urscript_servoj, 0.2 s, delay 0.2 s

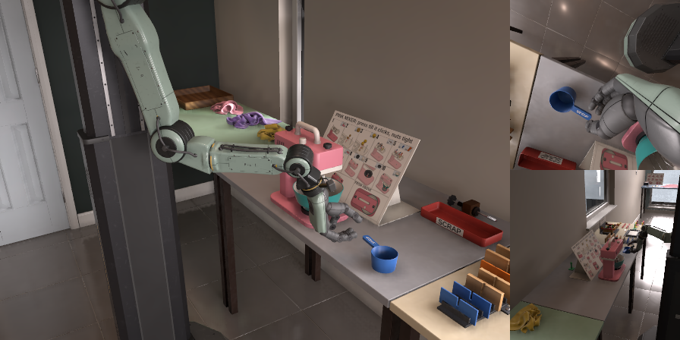R joints -49 7 82 14 -65 149, 416 472 899, 20 88 -43, -10 -42 -90, 23, tips 20 35 148, 31 77 150, 8 77 150, -13 49 79. Torso joints 833. Base. Camera 1277 -299 1549, -81 44 -39, 49 87 -3
servoj([-0.8556, 0.1304, 1.4318, 0.2420, -1.1405, 2.6020])
rq_move(205)
set_thumb([0.020, 0.035, 0.148])
set_index([0.031, 0.077, 0.150])
set_middle([0.008, 0.077, 0.150])
set_ring([-0.013, 0.049, 0.079])
set_torso([0.833])
set_base([0.000, 0.000, 0.0000])

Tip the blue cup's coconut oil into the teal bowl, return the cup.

servoj([-0.8479, 0.1097, 1.5885, 0.2352, -1.2720, 2.6276])
rq_move(204)
set_base([0.000, 0.000, 0.0001])
